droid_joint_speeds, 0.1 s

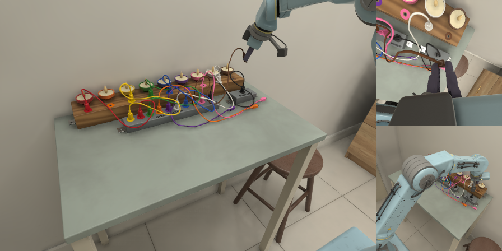R joints 14 33 2 76 -9 57 -69, 695 -124 962, 40 2 -92, 56 -79 23, 11. Torso joints 373. Base. Camera 91 419 1244, 71 -38 -60, -45 -89 2

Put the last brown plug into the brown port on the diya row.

[0.31, 0.30, 0.25, -0.13, 0.81, -0.55, 0.34, 1.00, 0.000, 0.000, 0.000, 0.00]
